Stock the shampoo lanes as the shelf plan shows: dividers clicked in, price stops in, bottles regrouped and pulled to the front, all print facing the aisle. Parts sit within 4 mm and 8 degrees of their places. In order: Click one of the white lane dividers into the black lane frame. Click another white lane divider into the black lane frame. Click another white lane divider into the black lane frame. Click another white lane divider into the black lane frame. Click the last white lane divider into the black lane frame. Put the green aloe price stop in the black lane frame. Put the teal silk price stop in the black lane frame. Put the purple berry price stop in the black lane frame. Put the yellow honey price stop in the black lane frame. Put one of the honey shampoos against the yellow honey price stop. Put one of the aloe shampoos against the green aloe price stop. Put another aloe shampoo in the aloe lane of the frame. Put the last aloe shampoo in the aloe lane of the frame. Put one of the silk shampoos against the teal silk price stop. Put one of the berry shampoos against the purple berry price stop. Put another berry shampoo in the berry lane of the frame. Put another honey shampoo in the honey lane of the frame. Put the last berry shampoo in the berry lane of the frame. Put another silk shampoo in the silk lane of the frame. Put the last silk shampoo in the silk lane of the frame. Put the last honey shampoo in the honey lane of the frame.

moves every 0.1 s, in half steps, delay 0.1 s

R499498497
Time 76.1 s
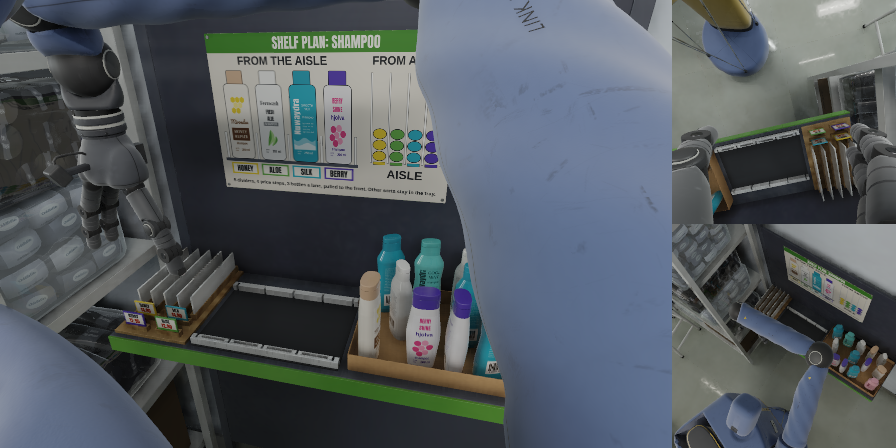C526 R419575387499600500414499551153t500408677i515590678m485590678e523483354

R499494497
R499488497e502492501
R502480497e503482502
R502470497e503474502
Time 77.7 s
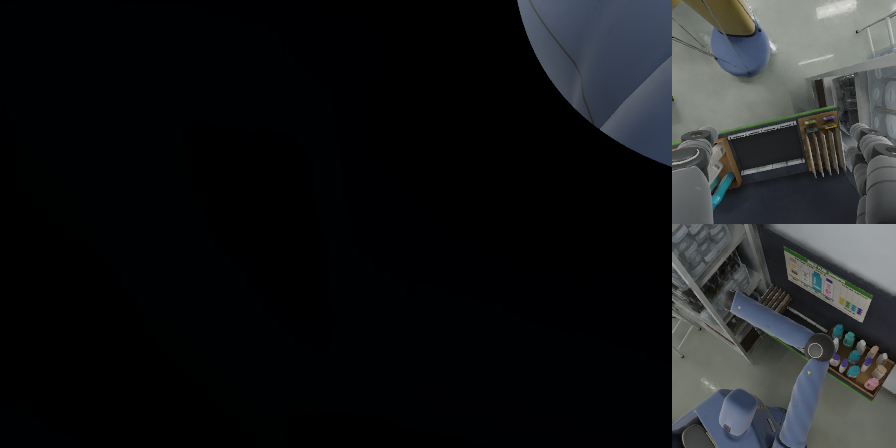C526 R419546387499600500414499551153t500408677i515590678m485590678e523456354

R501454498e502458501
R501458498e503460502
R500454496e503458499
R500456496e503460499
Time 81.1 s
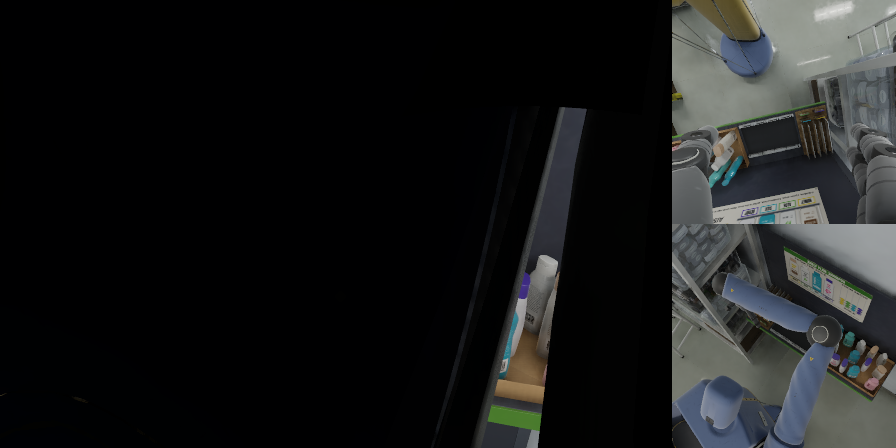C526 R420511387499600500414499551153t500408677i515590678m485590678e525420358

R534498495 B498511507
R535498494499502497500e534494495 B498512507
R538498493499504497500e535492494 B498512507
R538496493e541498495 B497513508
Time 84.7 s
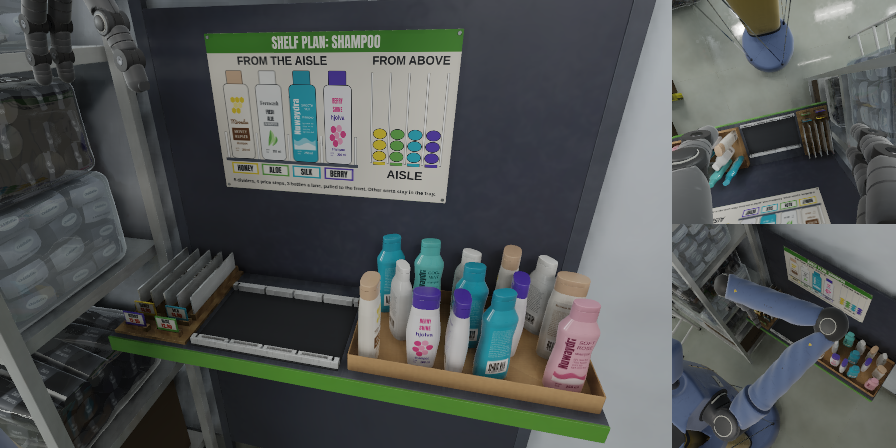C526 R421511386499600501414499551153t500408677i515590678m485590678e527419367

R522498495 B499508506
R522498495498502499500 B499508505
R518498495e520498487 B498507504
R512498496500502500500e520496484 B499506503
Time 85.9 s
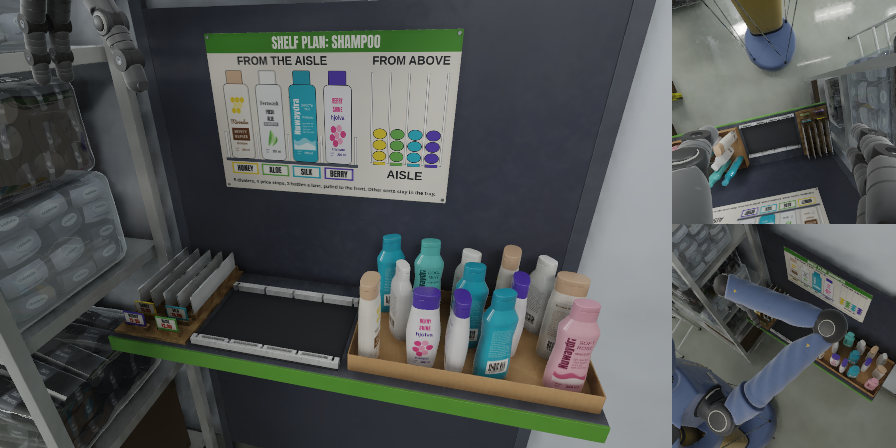C526 R420511387499600500414499551153t500408677i515590678m485590678e526420365

hold
hold
hold
R489522514500498500500t500503500i500497500m500497500e493488496
R480548532500496500500t500512500i500489500m500489500e477470495
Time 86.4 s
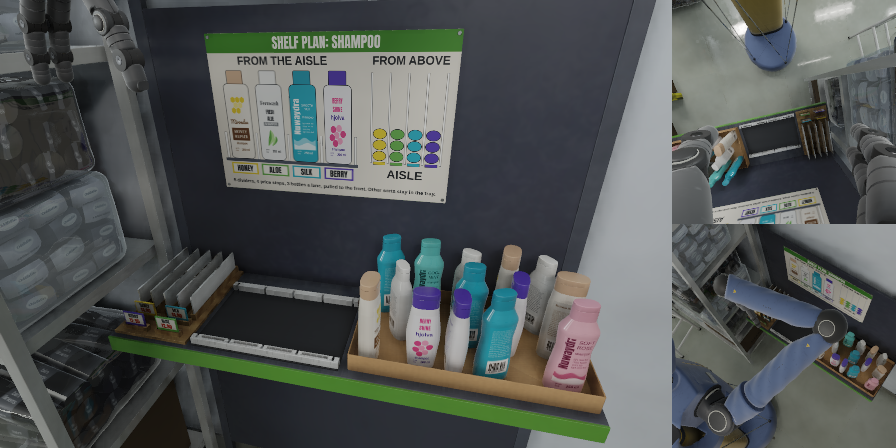C526 R420511386499600500414499551153t500408677i515590678m485590678e526420365

R472572548500494500500i500488500m500488500e456456498
R466590561500492500500t500510499i500489499m500489499e444470514
R466598569502492501500t500508499i500490499m500490499e449514539
R467602571503492502500t500507500i500489500m500489500e459552557
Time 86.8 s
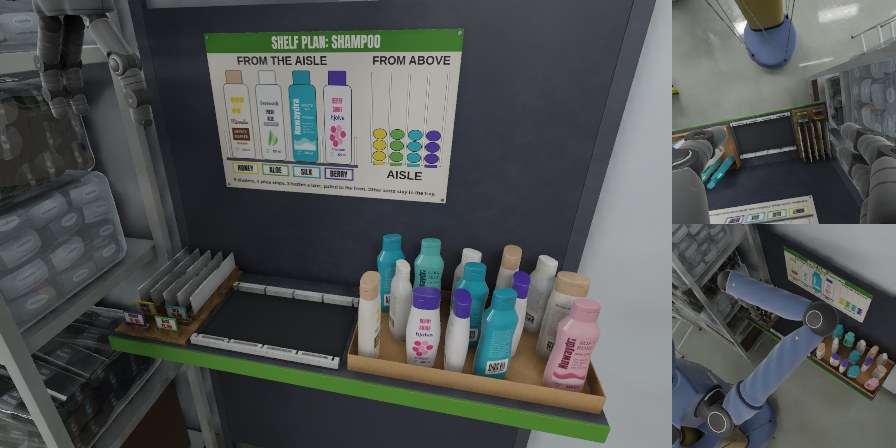C526 R415526396500600499412500547134t500420677i515577678m485577678e516412367

R468602570503492502500t500506500i500488500m500488500e462568561
R466604569503492502500t500506500i500488500m500488500e457572560
R465602568503492499500t500507500i500488500m500488500e454572558
R463600566503492499500t500508500i500488500m500488500e451572555
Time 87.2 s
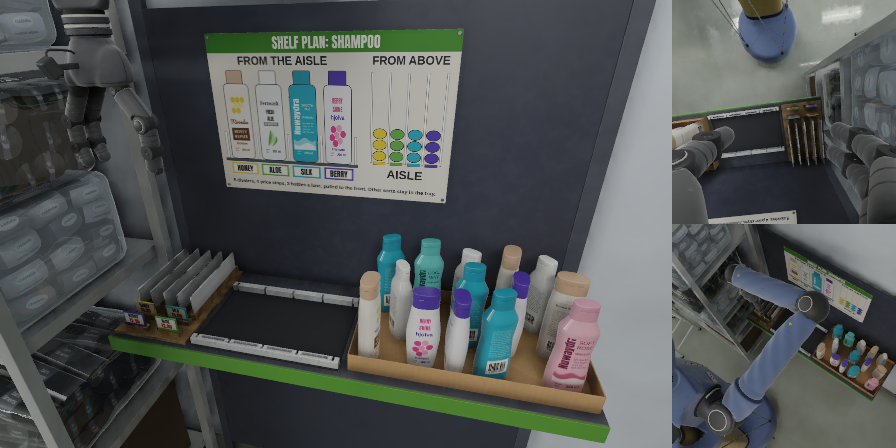C526 R409549413499600499409500542112t500429677i515563678m485563678e505424379

R462602568504492500500t500509500i500488500m500488500e452574550
R464602569504492500500t500509500i500488500m500488500e450574546
R466602569503492502500t500509500i500488500m500488500e449578543
R465602568502492501500t500509500i500488500m500488500e447578540
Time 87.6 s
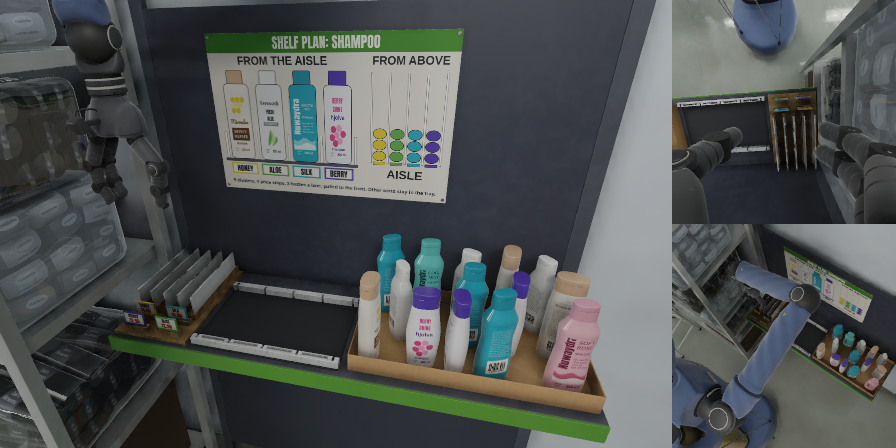C526 R402572428500600499407500536088t500439677i515549678m485549678e493439391

R464602569504492500500t500509500i500488500m500488500e441580538
R464602569504492500500t500511500i500488500m500488500e436578533
R465602568503492499500t500512500i500488500m500488500e434582529
R463604566504492500500t500512500i500488500m500488500e434590527
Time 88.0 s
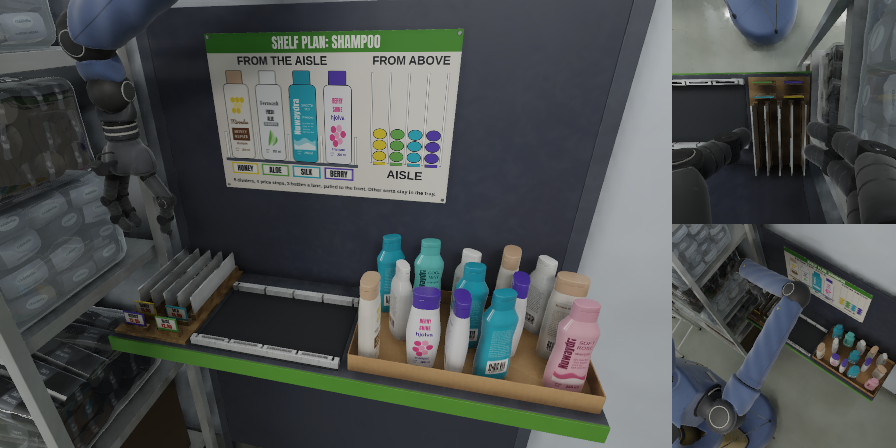C526 R395594443500600499405501531062t500450677i515535678m485535678e479455399

R465602568504492500500t500512500i500488500m500488500e432586521
R468598562503494502500t500512500i500488500m500488500e426584517
R472582548503494502500t500512500i500495500m500495500e446582511
R480560532504496500500t500512500i500495500m500495500e472582506
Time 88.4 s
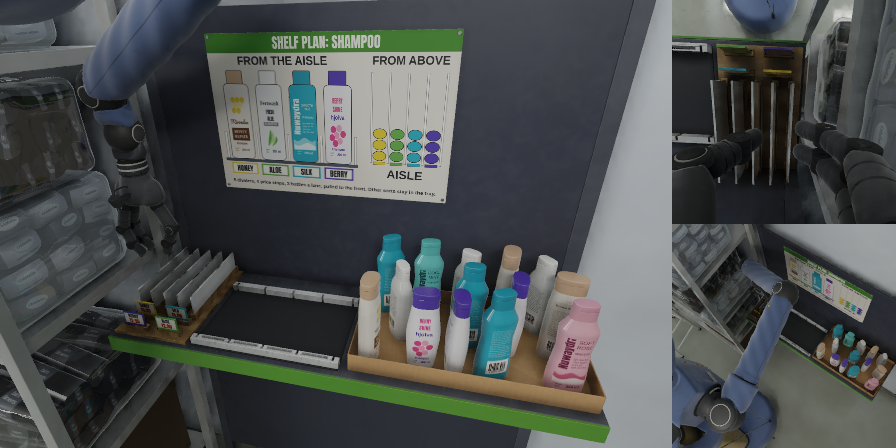C526 R388617458500600498403501526033t500465677i515521678m485521678e464473403

R491532514t500512500e495558504
R497510501t500503499i500496499m500496499
Rt500511495i500490496m500490496
R498496499t500502499i500498499m500498499
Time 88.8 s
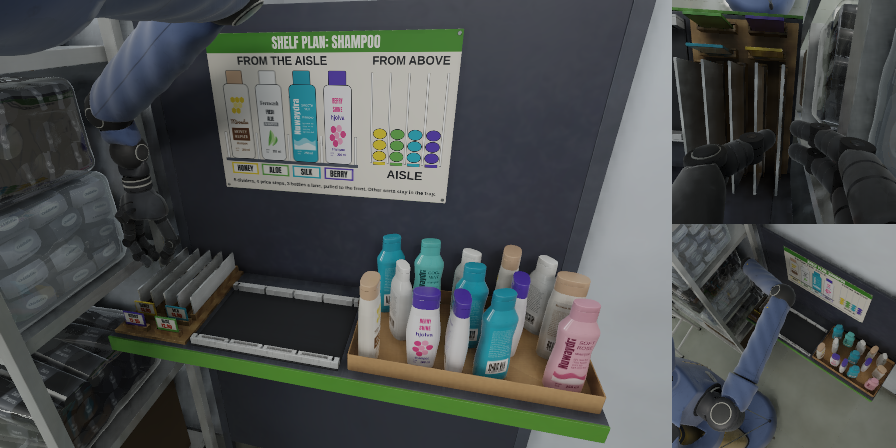C526 R386626463500600500403500524015t500479677i515516678m485516678e461484404

R498502499t500511497i500494498m500494498
R503518499t500516494i500489496m500489496
R508532498t500520491i500486494m500486494
R508534498t500494503i500506502m500506502
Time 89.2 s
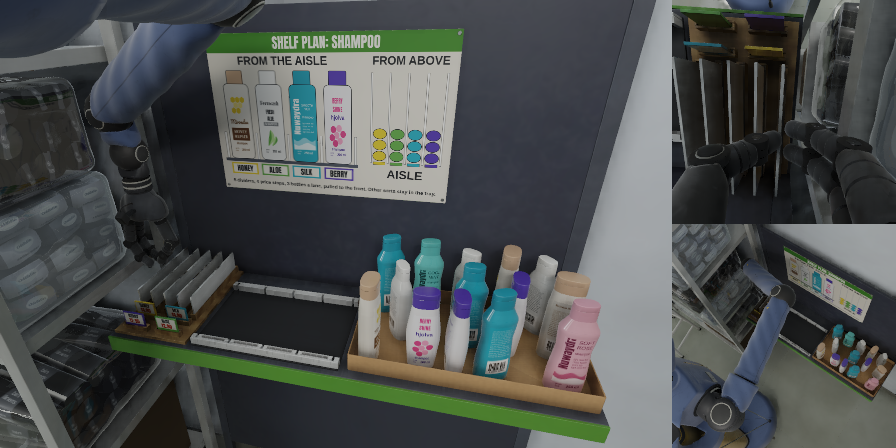C526 R386627463500600500403500524000t500489672i515508675m485508675e461485404

R503526499t500489506i500511504m500511504
R499516497t500487507
Rt500486508
Rt500484509
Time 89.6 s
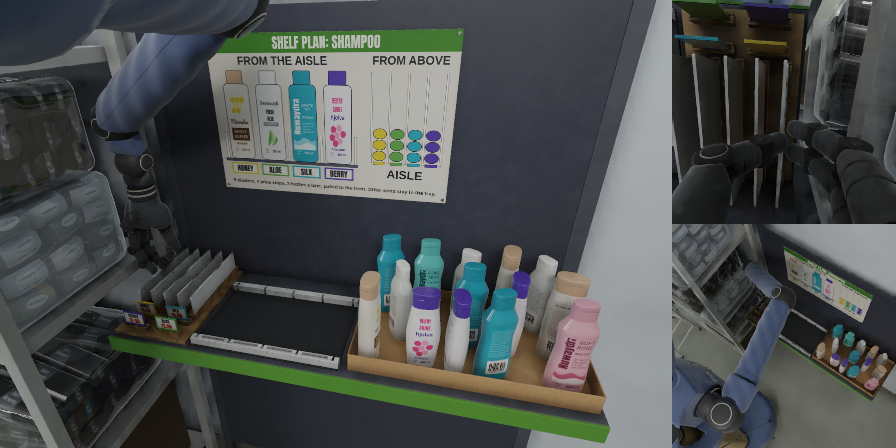C526 R388631463500600500403500524000t500493671i515514677m485514677e461488404

Rt500482509
Rt500489507i500497500m500497500
R499520497t500496505i500496500m500496500
Rt500497504i500496500m500496500
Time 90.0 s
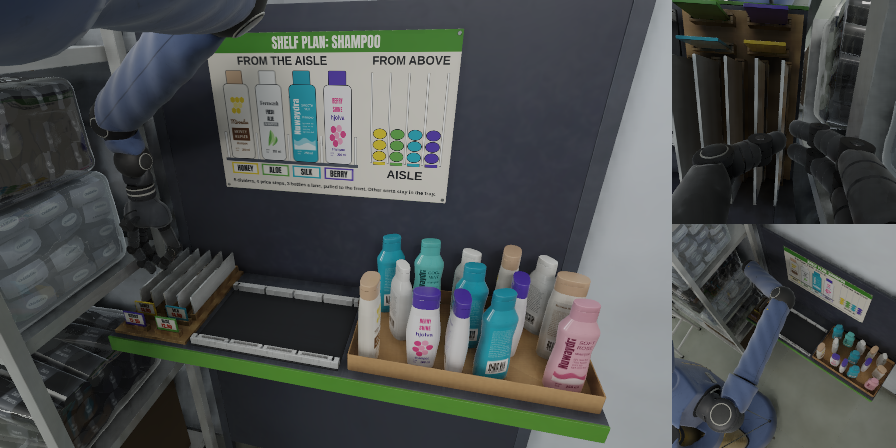C526 R387630463500600500403500524002t500491673i515515678m485515678e461488404

Rt500496504i500495500m500495500
Rt500495505i500496500m500496500
Rt500489506i500495500m500495500
Rt500499502i500493497m500493497
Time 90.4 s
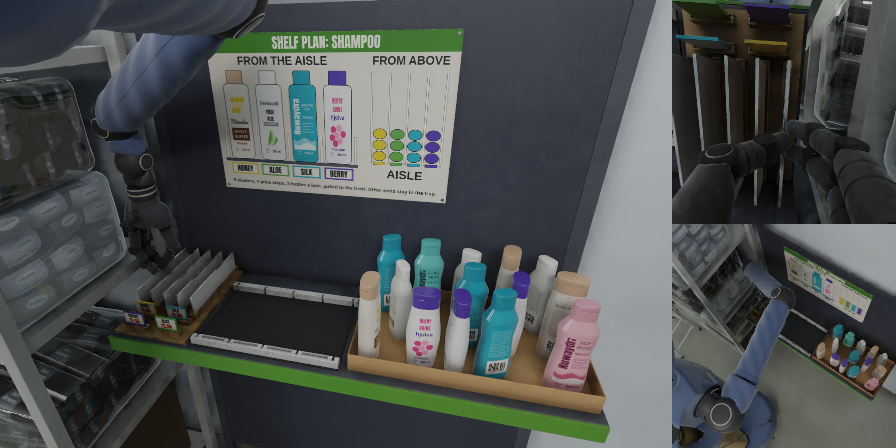C526 R388630463500600500403500524000t500497671i515511678m485511678e461488404

Rt500508496i500485492m500485492
Rt500513494i500483491m500483491
hold
Ri500483492m500483492
hold
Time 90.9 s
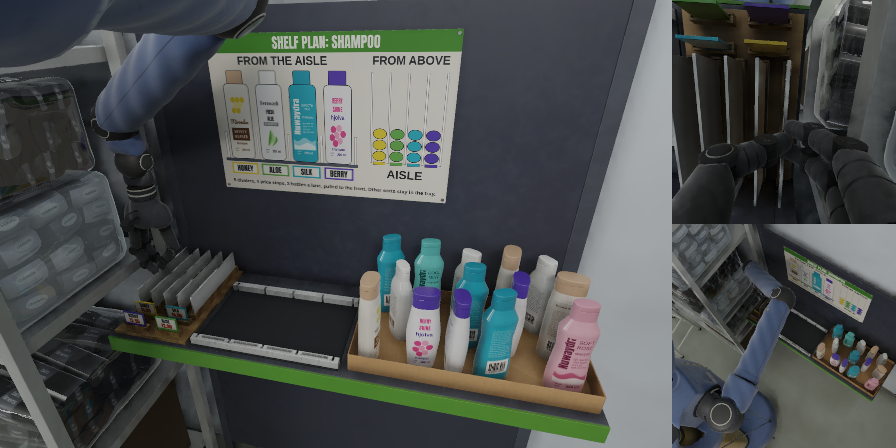C526 R388631463500600500403500524000t500498671i515509677m485509677e461488404

hold
R499496497
R499472497
R497440498t500513493e507456500
R502414494t500514493i500485492m500485492
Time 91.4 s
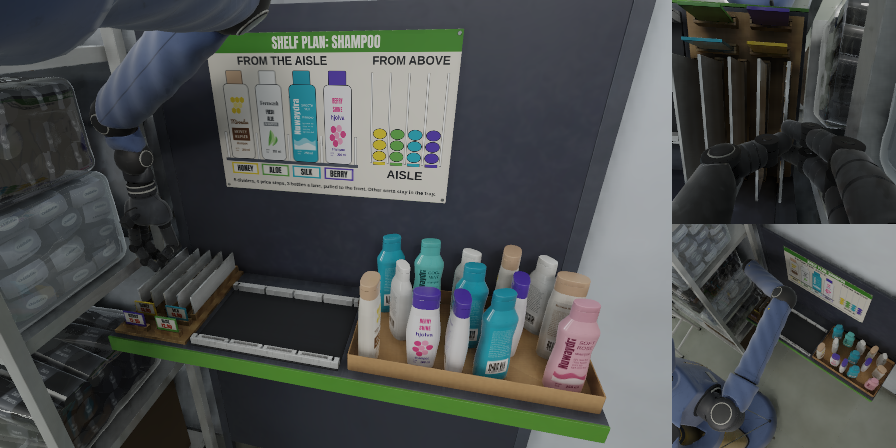C526 R388627463500600500403500524000t500498671i515506677m485506677e462487404

R516422482i500484492m500484492
R539448468499498502500t500515492
R569474454i500483491m500483491
R591490442499500502500t500516491i500482491m500482491e602478481
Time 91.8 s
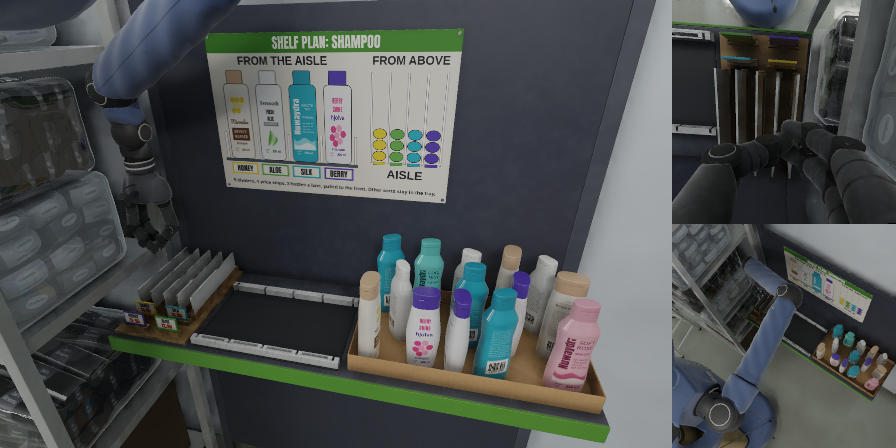C526 R394613459499600501403499523000t500499671i515506677m485506677e470475403

R600500435e609486477
R598498434499500502500t500517490i500481490m500481490e612492472
R595500435498500503500e608490467
R586508438e594496467
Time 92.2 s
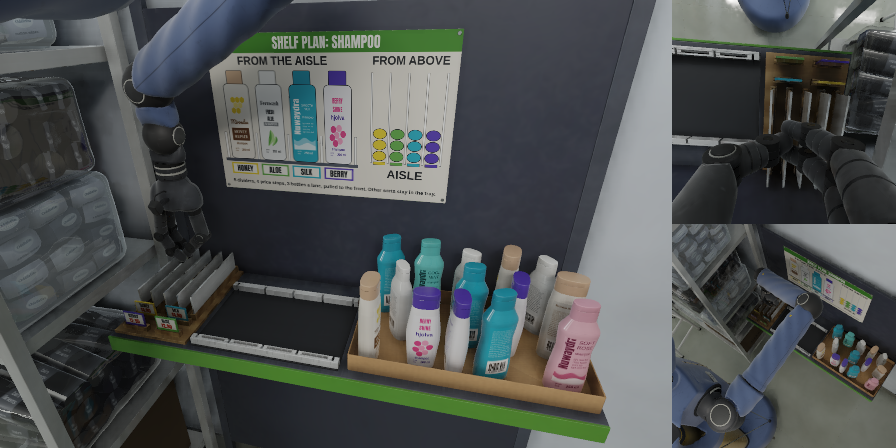C526 R415613445498600502403497523000t500499671i515506677m485506677e495470398

R561528456499500502500e563518478
R535552475e534536491
R515562488e505548503
R502554497e497540505
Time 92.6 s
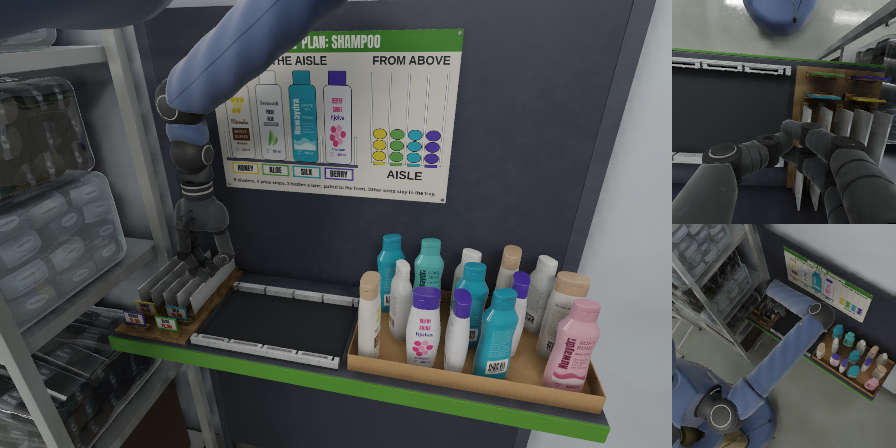C526 R428621437496600501403496523000t500499671i515506677m485506677e509472393

R497530501
hold
R499494497
hold
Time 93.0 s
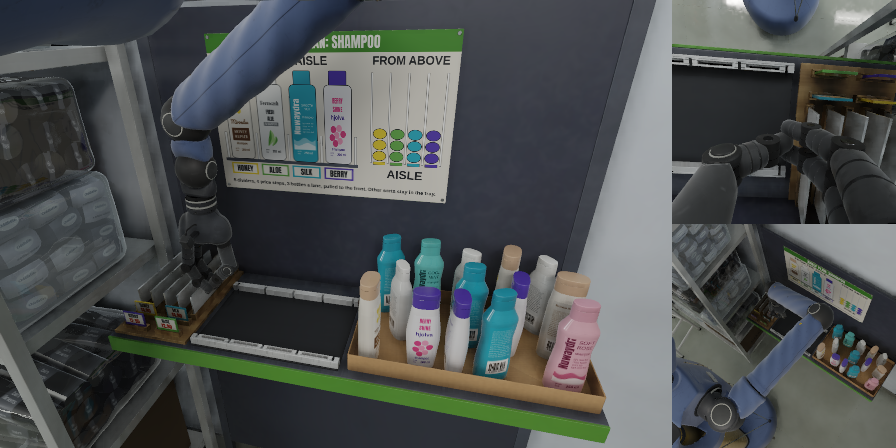C526 R428627437497600501403496523000t500499671i515506677m485506677e509477393

hold
hold
R494498498
R494496498
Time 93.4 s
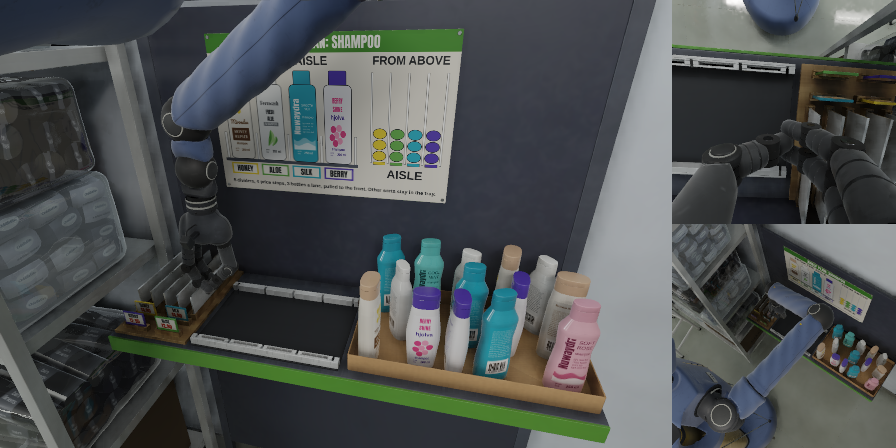C526 R428627437497600501403496523000t500499671i515506677m485506677e509478393

hold
hold
hold
R479488511t500514492i500484492m500484492
R458478526t500503498i500494496m500494496
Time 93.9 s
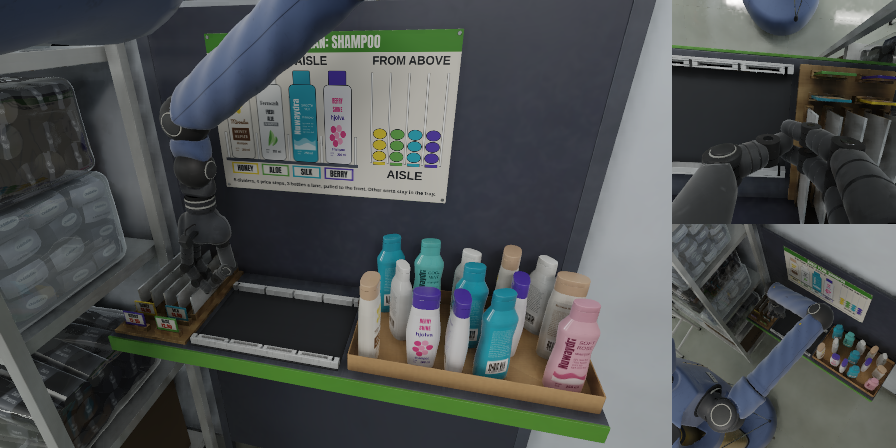C526 R428627437497600501403496523000t500499671i515506677m485506677e509477394

R431480542499500497500t500489503i500506500m500506500
R411486555t500484505i500510501m500510501e402506533
R400492562500500496500
R401496563
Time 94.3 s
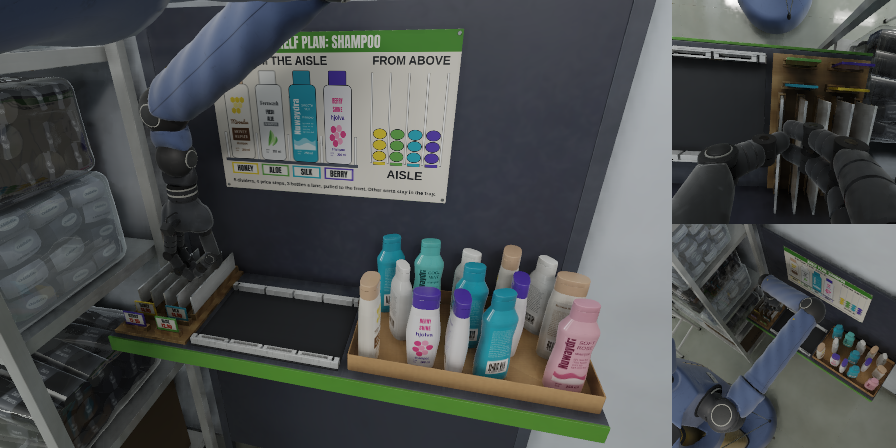C526 R414623445497600500403497523000t500491674i515510676m485510677e495477398

R403500560501502498500i500502501m500502501e389524522
R408502556501502498500
R427506544
R449512529
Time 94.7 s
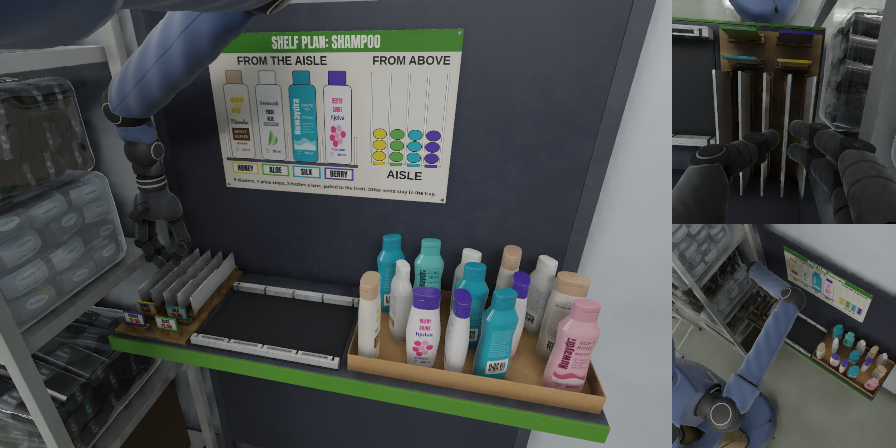C526 R394623459499600499403499524011t500483676i515516678m485516678e470481403

R474508515503500499500
hold
hold
hold
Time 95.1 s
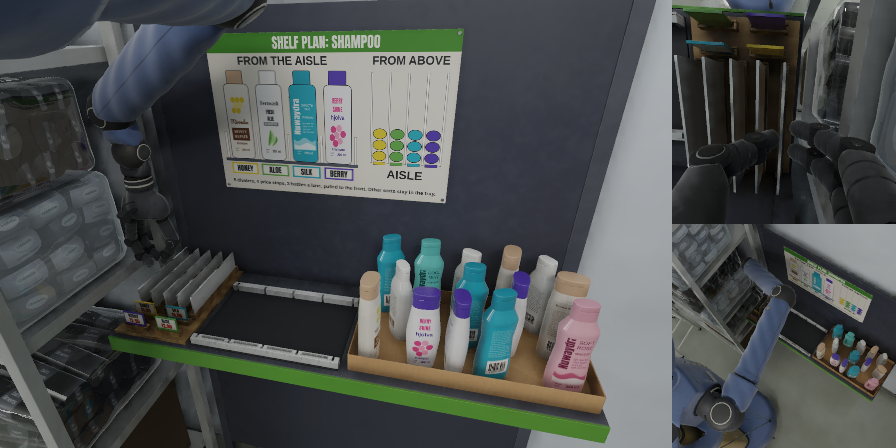C526 R387625464500600500403500524011t500483677i515516678m485516678e462485404

hold
hold
hold
R499498497
hold
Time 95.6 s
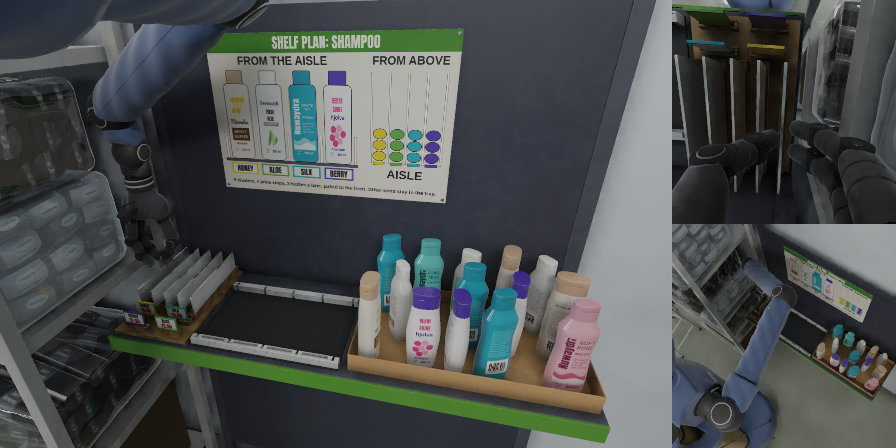C526 R387625463500600500403500524011t500483677i515516678m485516678e462484404

hold
hold
R501516498498498499500
R502534497
R501536498
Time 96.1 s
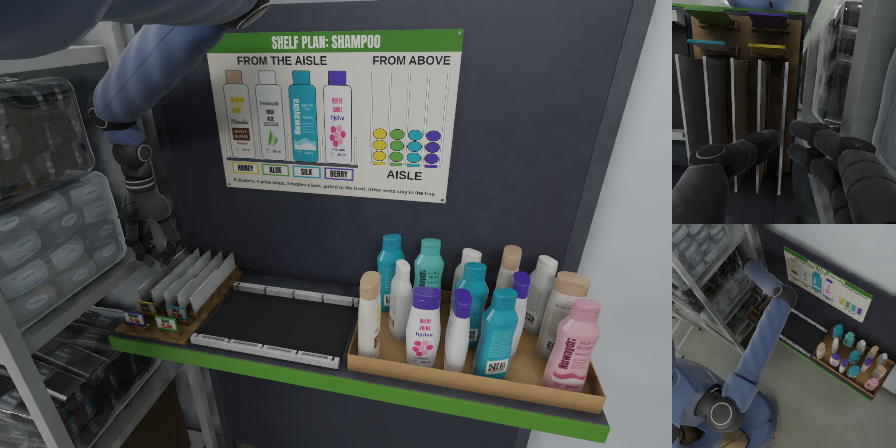C526 R388627463500600500403500524011t500483677i515516678m485516678e462485404

R500526500
R499512497
R499502497
hold
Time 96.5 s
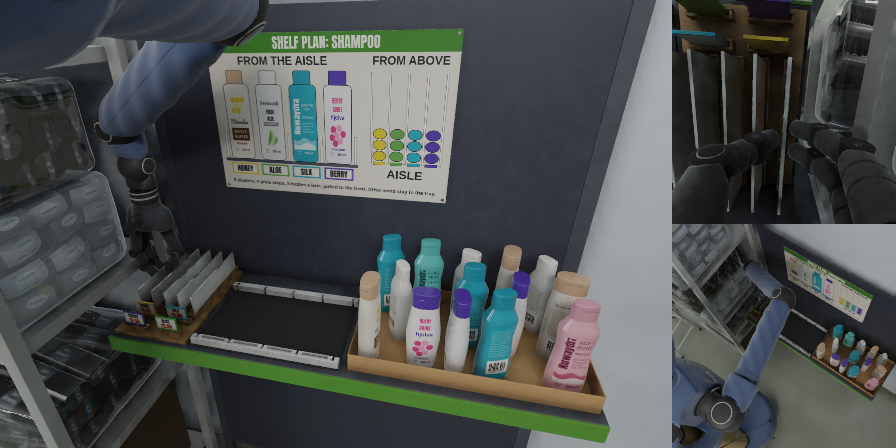C526 R388633463500600499403500523011t500483677i515516678m485516678e461490404

hold
Rt500505500i500495500m500495500
hold
Rt500505500i500495500m500495500
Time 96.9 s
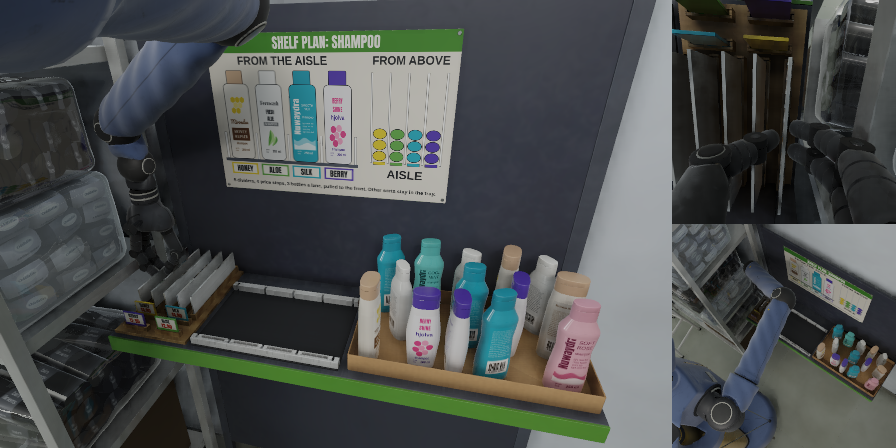C526 R388633463500600500403500523009t500484677i515515678m485515678e461490404

Rt500505500i500494500m500494500
Rt500505498i500496498m500496498
Rt500515492i500488494m500488494
Rt500525486i500481490m500481490
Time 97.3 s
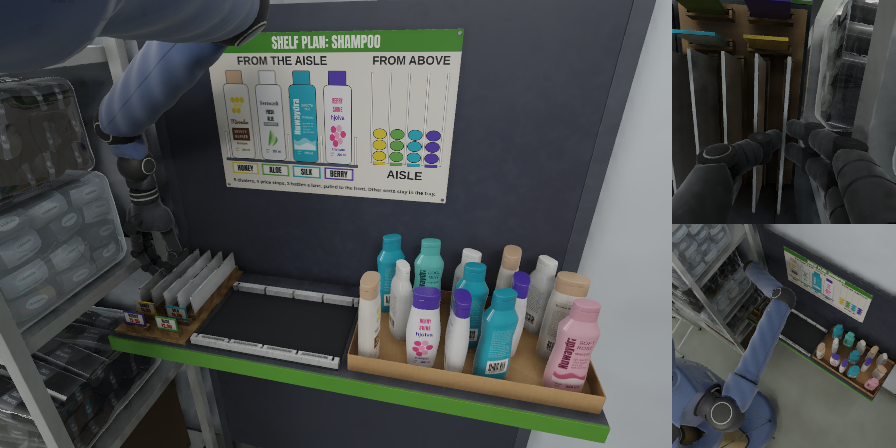C526 R388633463500600500403500523001t500488677i515511679m485511679e461490404

Rt500527484i500478489m500479489
Rm500478489
hold
hold
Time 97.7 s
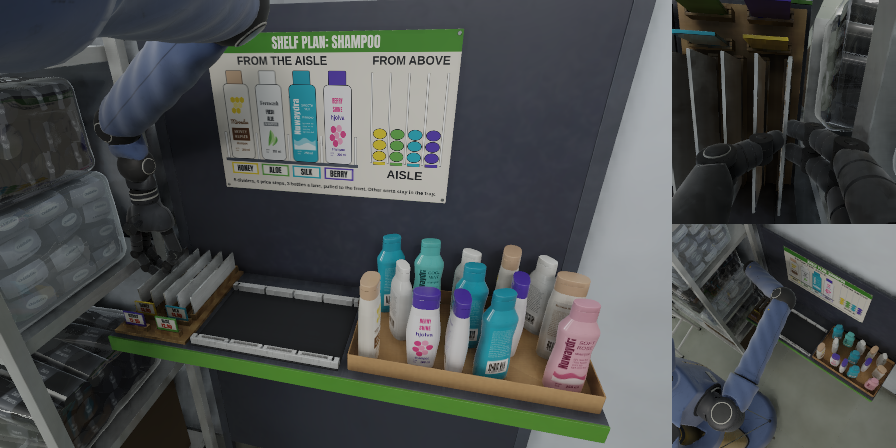C526 R388633463500600500403500523000t500490676i515510678m485510677e461490404

R499476497e496486502
R499452497e502468501
R499428497e507454500
R502418494e515450498
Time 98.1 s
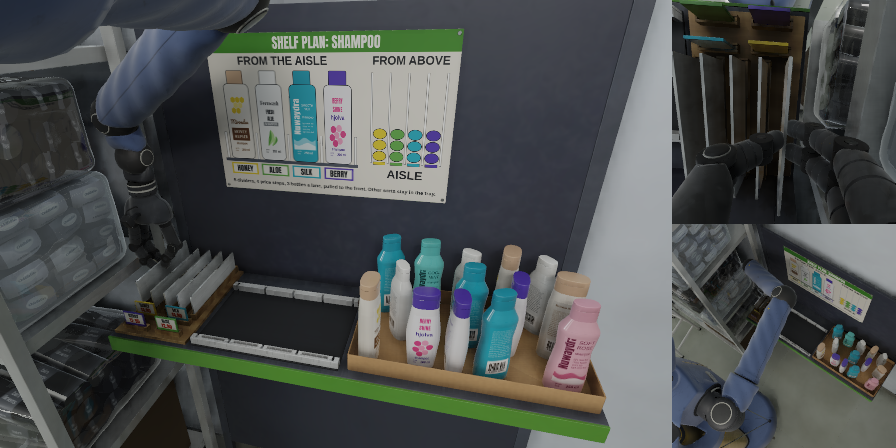C526 R388627463500600500403500523000t500490675i515510678m485510677e462486404

R517426485e531454496
R538450470499500502500e549466493
R568472456e583474488
R588490439499500502500e606482482
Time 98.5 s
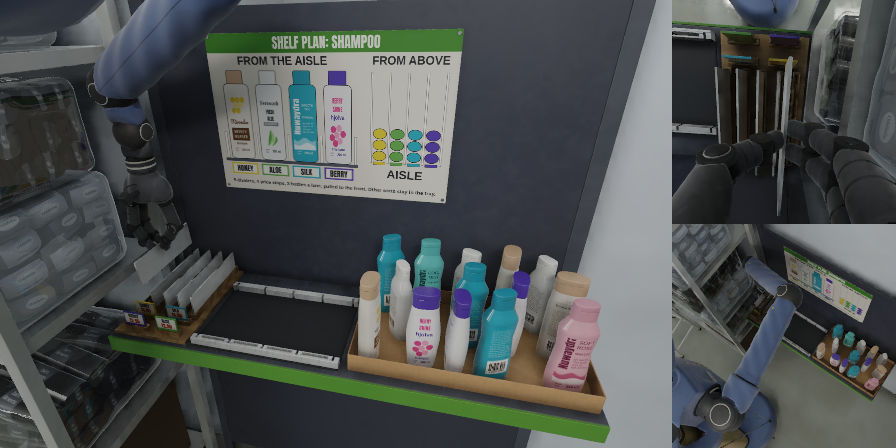C526 R394613459500600500403499524000t500490675i515510678m485510677e470475403

R599496433501500503500e615486475
R599500430e612494472
R594500434499500502500e605496469
R585506440499500502500e590498469
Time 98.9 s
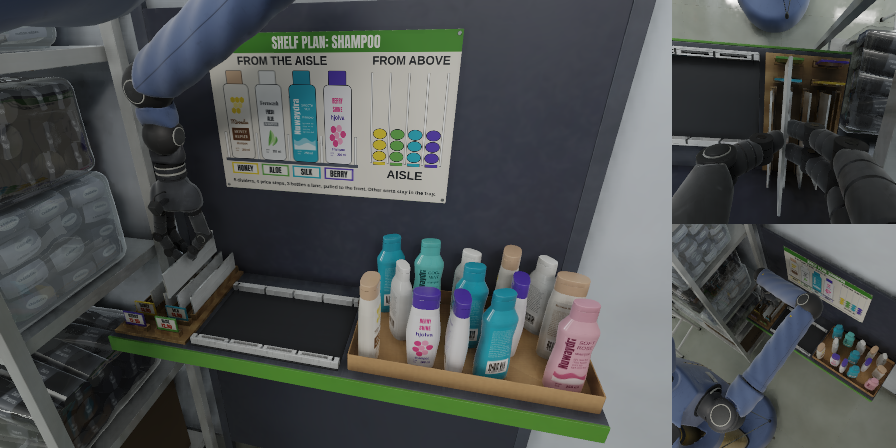C526 R415613445498600502403498523000t500490675i515510678m485510677e495471398

R561530456499500502500e560516479
R533552474
R513560487
R502552497
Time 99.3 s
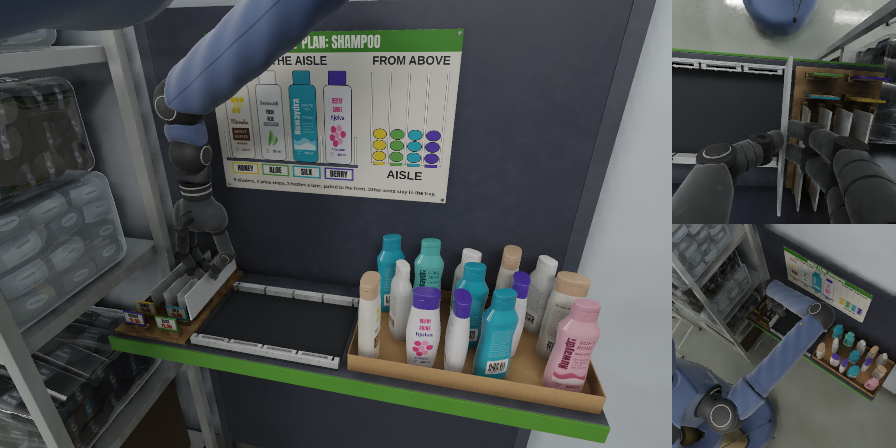C526 R427621437497600501403496523000t500490675i515510678m485510677e509473393

R498530499
hold
R498496496
hold
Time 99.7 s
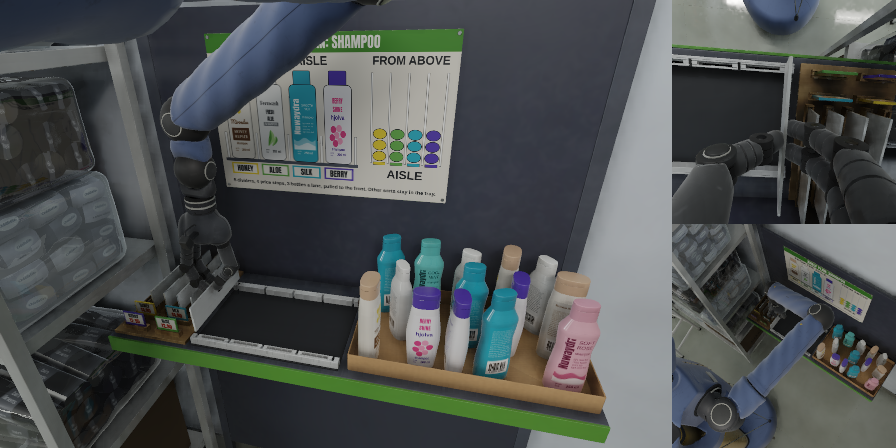C526 R428627437497600501403497524000t500490675i515510678m485510677e509479393

hold
hold
R496498500
hold
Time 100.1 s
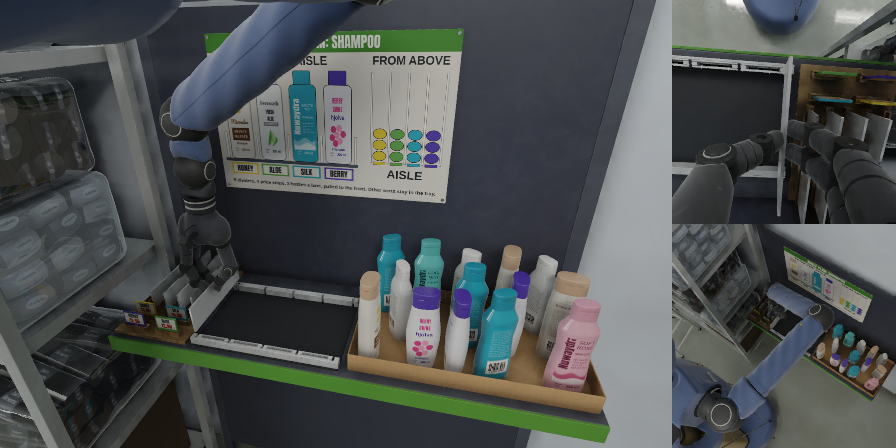C526 R428627437497600501403497524000t500490675i515510678m485510677e509479393

hold
hold
R497502501499500502500
R496508502497500501500
R497510501
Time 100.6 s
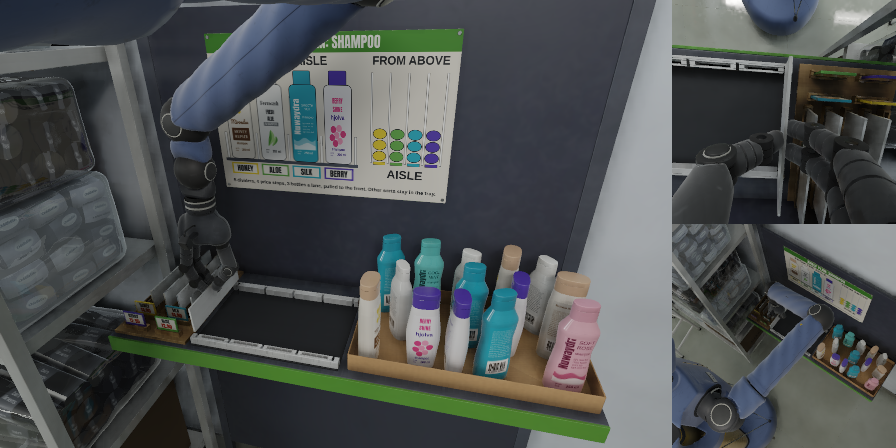C526 R427628437496600500403496524000t500490675i515510678m485510677e509479393

R497510501
R497508501e496504502
R498508499
R499510497
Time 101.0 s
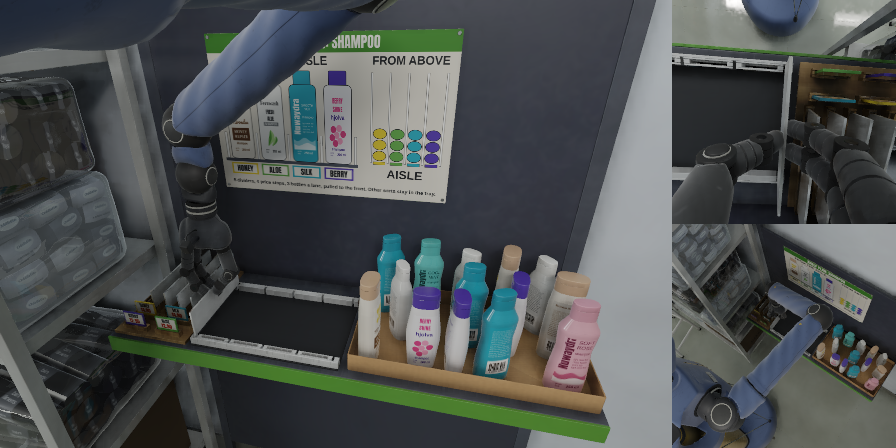C526 R427630437496600500403496524000t500490675i515510678m485510677e508481394

R499514497
R498516499
R499518497
R499512497
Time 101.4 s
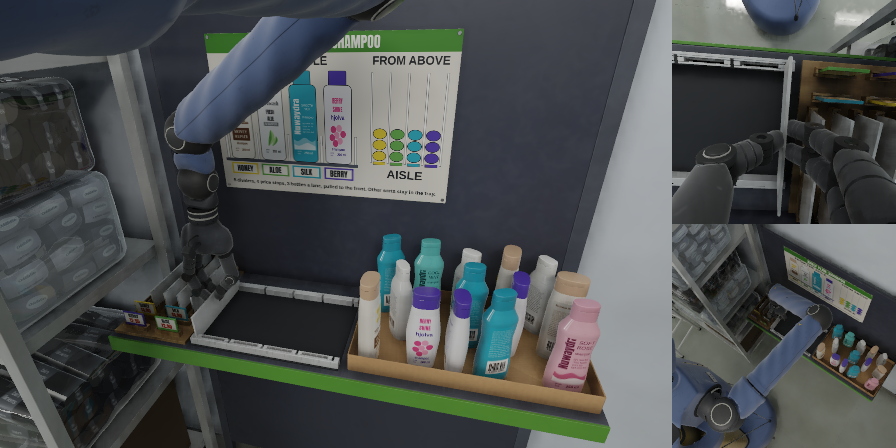C526 R427634437496600500403497524000t500490675i515510678m485510677e507483394

hold
hold
Rt500513494i500488495m500489495
Rt500501500i500499500m500499500
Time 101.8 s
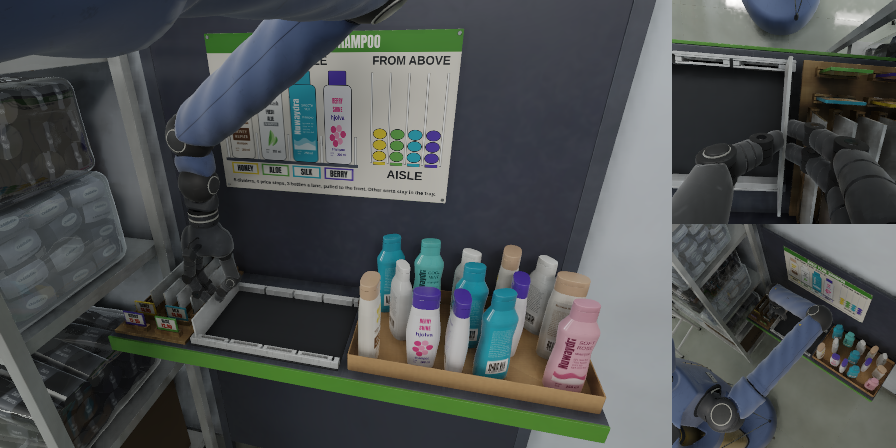C526 R428635437496600500403496523000t500490675i515510677m485510677e507484394

Rt500499500i500501500m500501500
Rt500498500i500503500m500503500
Rt500497500i500503500m500503500
hold
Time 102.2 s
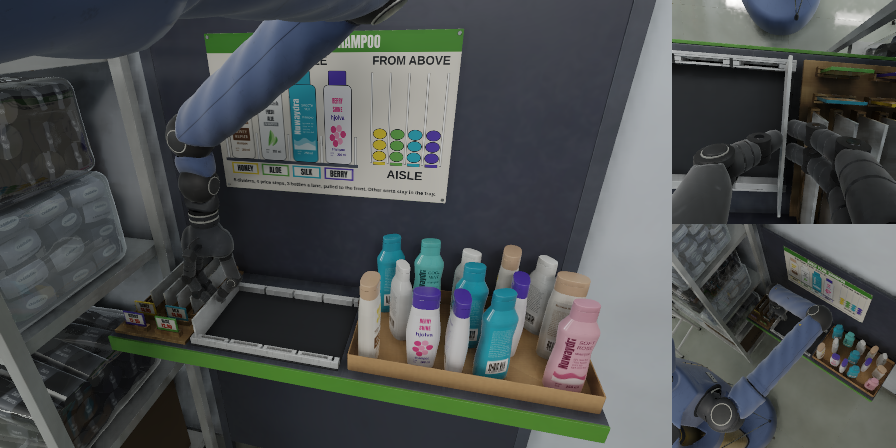C526 R428635437496600500403497524003t500487676i515512678m485512678e507484394

R497496498
R497494498t500500499
Rt500499500i500501500m500501500
Rm500502500
